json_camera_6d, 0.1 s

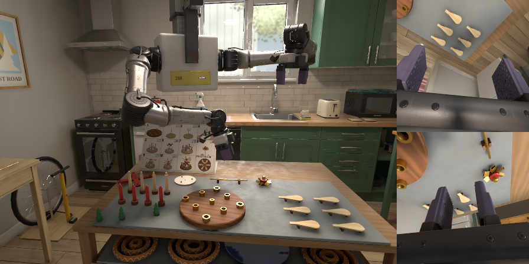R 131 102 999, 35 92 18, 33 -30 90, 34. L 369 -201 906, 1 97 23, 95 -9 31, 94. Base. Camera 1360, -1 -97 -23
{"right": {"position": [0.131, 0.102, 0.999], "rotation": [-0.877, 0.252, 0.409, 0.333, -0.295, 0.896], "gripper": 0.034}, "left": {"position": [0.369, -0.201, 0.906], "rotation": [-0.326, -0.214, 0.921, 0.945, -0.088, 0.314], "gripper": 0.094}, "base": [0.000, 0.000, 0.000]}

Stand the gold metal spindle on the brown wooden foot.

{"right": {"position": [0.139, 0.142, 1.043], "rotation": [-0.893, 0.337, 0.297, 0.212, -0.266, 0.940], "gripper": 0.034}, "left": {"position": [0.369, -0.201, 0.906], "rotation": [-0.326, -0.214, 0.921, 0.945, -0.088, 0.314], "gripper": 0.094}, "base": [0.000, 0.000, 0.000]}
